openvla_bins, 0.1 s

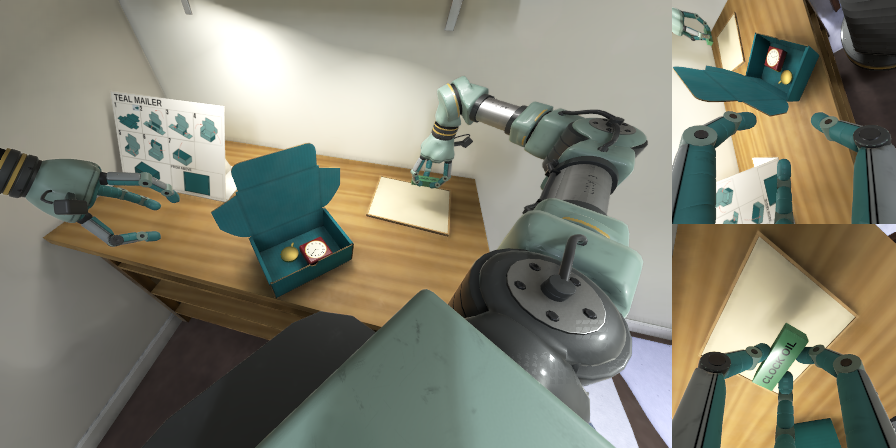R 277 -133 736, 0 66 75, -24 73 -64, 31, tips 0 -26 147, 18 13 145, -18 13 145. L -328 -21 443, 55 27 79, -3 95 -30, 71, tips 0 43 146, 38 -22 146, -38 -22 147. Base. Head -40 48. Camera 575, 1 -66 -75

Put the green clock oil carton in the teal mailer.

112 136 120 128 121 121 29 128 128 128 128 128 128 128 128 128 128 128 128 128 128 128 127 128 128 128 128 128 128 128 128 128 128 128 128 128 128
